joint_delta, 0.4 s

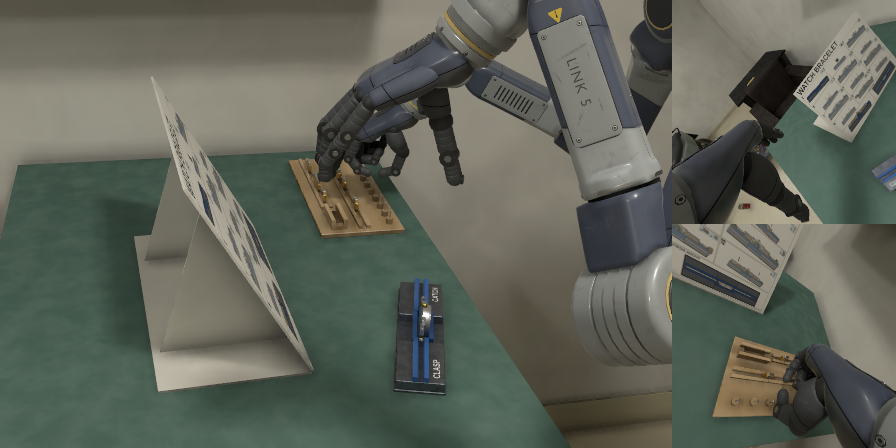R joints 56 27 -53 99 19 -78 5, 516 -290 67, -1 -3 -100, 100 -3 -1, 3, tips 17 34 106, 18 60 108, 6 43 74, -10 40 66, -22 39 59. L joints 60 71 -35 111 62 -115 23, 437 321 342, 0 0 -100, -100 0 0, 96, tips 15 12 123, 21 -106 124, 4 -106 125, -13 -107 122, -28 -104 102. Torso joints 589. Base. Camera 370 1132 676, 13 -89 -44, -99 -16 3

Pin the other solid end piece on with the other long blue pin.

R516583550378525542515500t500500500i501500500m500500500r500500500l500500499 L500499500501500500500500 B500500500
